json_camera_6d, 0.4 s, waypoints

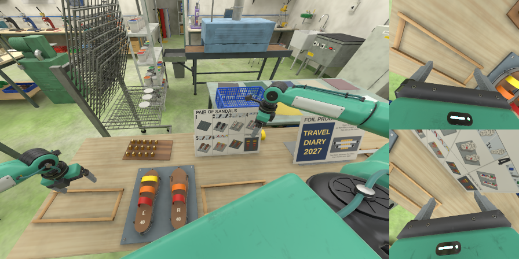R 314 -7 670, -4 68 73, 48 -63 62, 98. L -519 249 584, 0 69 72, 91 -30 29, 105. Base. Head -23 46. Camera 1525, 0 -70 -72
{"right": {"position": [0.314, -0.007, 0.670], "rotation": [-0.877, -0.375, 0.299, 0.478, -0.627, 0.615], "gripper": 0.098}, "left": {"position": [-0.519, 0.249, 0.584], "rotation": [-0.413, -0.655, 0.633, 0.911, -0.297, 0.286], "gripper": 0.105}, "base": [0.000, 0.000, 0.000], "head": [-0.398, 0.799]}

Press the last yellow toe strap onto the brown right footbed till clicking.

{"right": {"position": [0.440, -0.063, 0.725], "rotation": [-0.971, -0.206, 0.123, 0.233, -0.698, 0.677], "gripper": 0.098}, "left": {"position": [-0.518, 0.249, 0.584], "rotation": [-0.413, -0.654, 0.634, 0.911, -0.298, 0.286], "gripper": 0.105}, "base": [0.000, 0.000, 0.000], "head": [-0.399, 0.799]}
